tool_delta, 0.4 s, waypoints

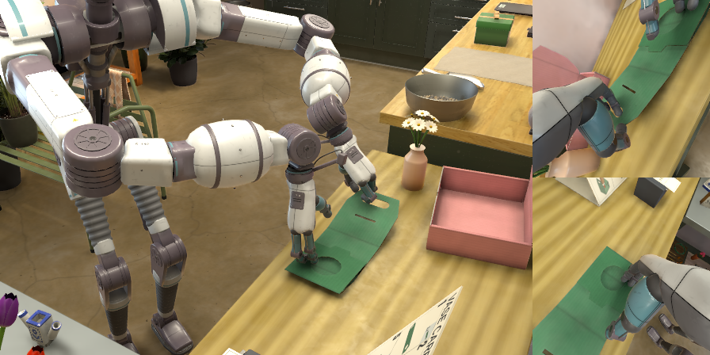R 114 851 1102, 35 86 37, -37 49 -78, 105, tips 21 -4 153, 30 121 155, 6 121 154. L 251 866 1299, 25 93 27, -56 -9 83, 9, tips 25 -36 134, 28 -76 136, 9 -56 78. Base. Camera 918, -1 53 85, 100 2 0

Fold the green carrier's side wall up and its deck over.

R499501503500500500499t500499500i500500500m500500500 L504497459488468502491t502484492i502514493m500500500 B500500500
